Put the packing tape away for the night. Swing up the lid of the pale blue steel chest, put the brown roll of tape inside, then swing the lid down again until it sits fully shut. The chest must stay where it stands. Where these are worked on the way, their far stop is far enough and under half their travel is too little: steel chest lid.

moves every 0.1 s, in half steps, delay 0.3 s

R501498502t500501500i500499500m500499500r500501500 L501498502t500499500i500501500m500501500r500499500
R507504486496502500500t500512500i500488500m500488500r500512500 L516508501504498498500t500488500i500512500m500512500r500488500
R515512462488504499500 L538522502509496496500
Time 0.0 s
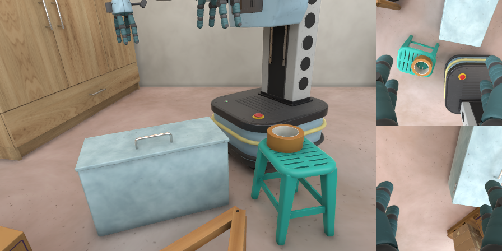C524 R440516485500600500540500409112t519434631i519566631m481566631r481434631e473472554 L516507423500600500460500592112t519566631i519434631m481434631r481566631e586465395

R528526432480508496500t500511500i500489500m500489500r500511500 L567542502517492494500t500489500i500511500m500511500r500489500
R538536410475510494500t500511499i500490499m500490499r500510499 L589558503523488492500t500489500i500511500m500511500r500489500
R543542394470512492500t500511500i500490500m500490500r500511500 L603568503526486490500t500489500i500511500m500511500r500489500
R546546386467512491500t500511500i500489500m500489500r500511500 L610574504527486487500t500489500i500511500m500511500r500489500
R547548383465514492500t500512500i500489500m500489500r500511500 L612578508527484487500t500489500i500511500m500511500r500489500
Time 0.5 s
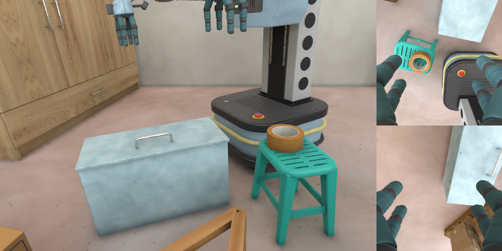C524 R444519477502600492537492408087t519449631i519552632m481552632r481448631e474474550 L524512423502600508457494590088t519551631i519447631m481447631r481553631e594469395

R549548382465514492500t500512500i500489500m500489500r500511500 L611582510525484486500t500489500i500511500m500511500r500489500
R550548384465514492500t500512500i500489500m500489500r500511500 L603582514521486488500t500489500i500511500m500511500r500489500
R552550383465514492500t500512500i500489500m500489500r500512500 L594580513519486489500t500495500i500511500m500511500r500489500e591544548
R550548389465514492500t500505500i500488500m500488500r500512500 L579570514515488491500t500495500i500505500m500505500r500495500
R550544393465514492500t500505500i500495500m500495500r500505500 L563560513512490492500t500496500i500505500m500505500r500495500
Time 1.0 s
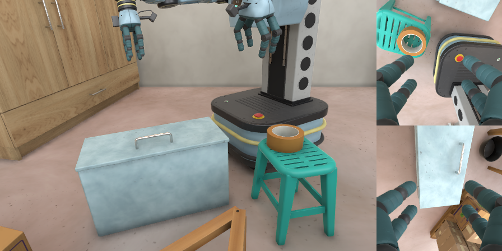C524 R453529453506596471528471409053t519467631i519537631m481537631r481464631e478481540 L545528425508596526447482583054t519534631i519463632m481463632r481537632e616481400

R544538409468514493500i500494500m500494500r500505500 L544542510t500494499i500506499m500506499r500494499
R536532426473512495500t500505499i500494499m500494499r500506499 L525522506504496498500t500488497i500518496m500518496r500482496
R525522449481508498500t500510497i500485496m500485496r500515496 L510508502502498499500t500500499i500501500m500501500r500499500
Rt500499500i500498500m500498500r500501500 Lt500503500
Rt500497501 Lt500506501i500493501m500493501
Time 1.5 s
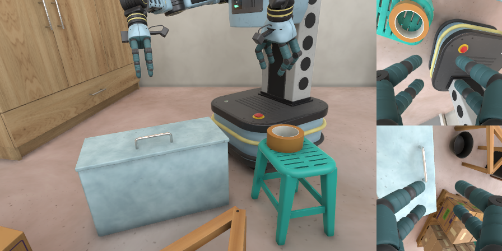C524 R462537433508587451518451415033t519476631i519526631m481526631r481475631e483489532 L557539427510594534441478578034t519525630i519475631m481475631r481525631e628486408

hold
hold
Ri500502500m500502500r500499500
R501498502
hold
hold
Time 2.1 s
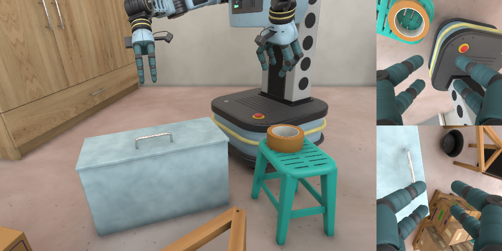C524 R464539429507585447516447417032t519476631i519524631m481524631r481476631e485490531 L558540427510593534440478577040t519528631i519472631m481472631r481528631e628486408

R502496504
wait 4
R501502502 L501502502
R501512502e501514497 L501512502e500512500
R501526502e501530497 L501526502e500528500
R501544502e501546497 L501544502e499544498
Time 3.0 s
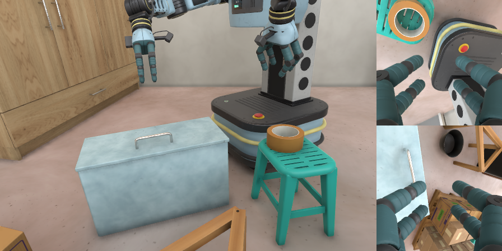C524 R464539429507585447516447417032t519476631i519524631m481524631r481476631e484490531 L557540427510593534440478577040t519528631i519472631m481472631r481528631e628486408

R500558500e503558497 L501558502e499554498
R501570502e503566497 L501570502e499558498
R501568502e503566497 L500568500e499560498
R501562502e502562499 L500562500e499560498
R501560502e501560497 L500560500e500560500
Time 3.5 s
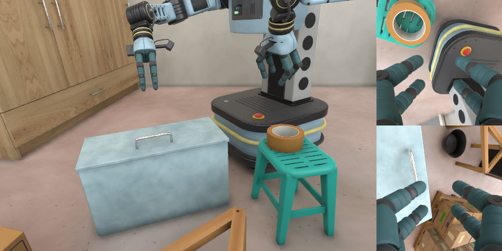C524 R464548429507585447516447417032t519476631i519524631m481524631r481476631e485499531 L558549427510593534440478577040t519528631i519472631m481472631r481528631e628493408

R501556502e501558497 L501556502e500558500
R501554502e501556497 L501556502e500558500
R501552502e501556497 L501554502e500556500
R501552502e501554497 L501552502e499554498
R501554502e501556497 L500552500e499554498
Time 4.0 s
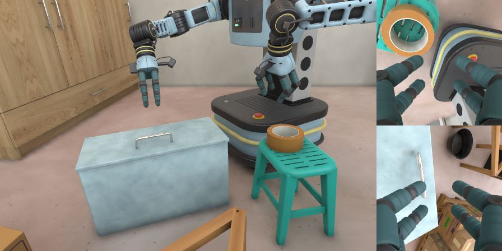C524 R464560429507585447516447417032t519476631i519524631m481524631r481476631e485511531 L558561427510593535440478577040t519528631i519472631m481472631r481528631e628505408

R500554500e501556497 L500554500e499556498
R500556500e501558497 L500556500e499558498
R500552500e499558498 L501554502e500562500
R501542502e500552500 L501542502e500560500
R501526502e500536500 L501528502e500542500
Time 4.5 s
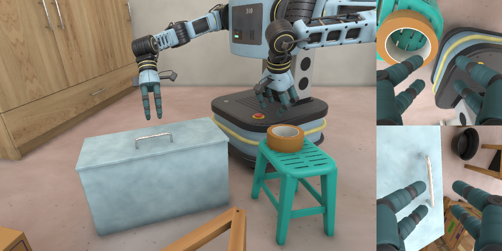C524 R464571429507585447516447417032t519476631i519524631m481524631r481476631e485522531 L558572427510593534440478577040t519528631i519472631m481472631r481528631e628516408

hold
hold
hold
hold
R504522489497502499500
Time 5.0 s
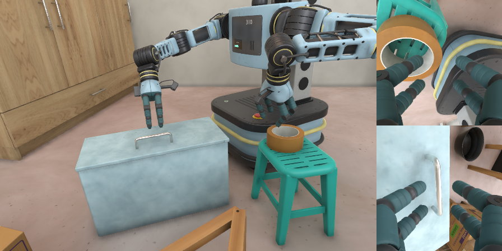C524 R464576429507585447516447417032t519476631i519524631m481524631r481476631e484528531 L558578427510593534440478577040t519528631i519472631m481472631r481528631e628524408

R507544477t500505500i500495500m500495500r500505500
R507556468
R505554469498500501500t500505500i500495500m500495500r500505500
R504538476t500506500i500495500m500495500r500505500
R502524486t500505500i500495500m500495500r500505500
R501514493t500506500i500495500m500495500r500505500
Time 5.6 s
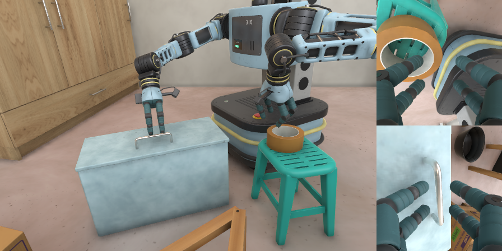C524 R465584425507584446515446417023t519481631i519520631m481520631r481480631e490531525 L558578427510593534440478577040t519528631i519472631m481472631r481528631e628524408

R503508497t500506500i500495500m500495500r500505500
Rt500506500i500495500m500495500r500505500
R502500499t500506500i500495500m500495500r500505500
R498482505497498499500t500506500i500495500m500495500r500505500
R496460515495496498500i500495500m500495500r500505500
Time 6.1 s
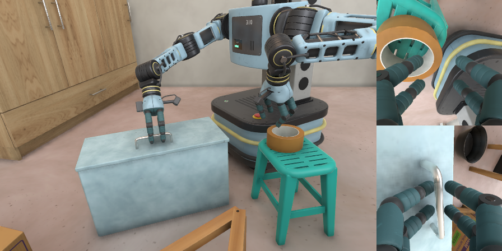C524 R465587423507584446516446417007t519490631i519513631m481513631r481487631e494531521 L558578427510593534440478577040t519528631i519472631m481472631r481528631e628524408

R493430532489492494500i500495500m500495500r500505500
R490404549483488492500t500504498i500498499m500499499r500502499
R485390571478488490500t500515492i500484491m500483491r500518490
R480390589474488488500t500525485i500469479m500468478r500532478
R476400606470490487500t500529479i500461467m500460467r500539468
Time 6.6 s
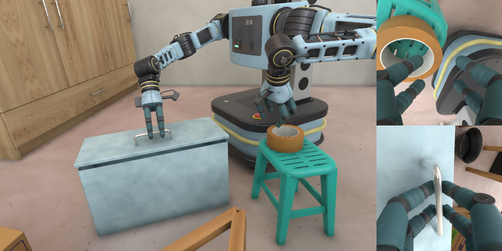C524 R464580426510581443517442421000t519492633i519508632m481509632r481491632e487531529 L558578427510593535440478577040t519528631i519472631m481472631r481528631e629524408

R473412618466492489500t500525482i500464470m500464470r500533472
R469430629466494489500
R468448636466496489500t500523484r500531474
R466468639467498491500
R466486641470500492500
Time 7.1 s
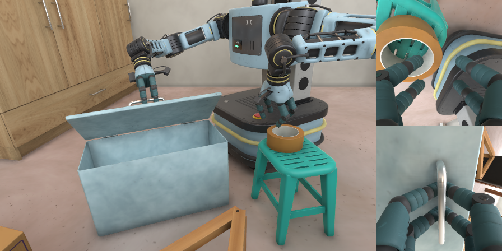C524 R460561445519568429517426435000t519499628i519506630m481505630r481499628e474533556 L558578427510593535440478577040t519528631i519472631m481472631r481528631e628524408

R468504632472502493500
R471516619478504495500
R478522594482502495500i500463469m500462468
R483522572488502497500
R490518549
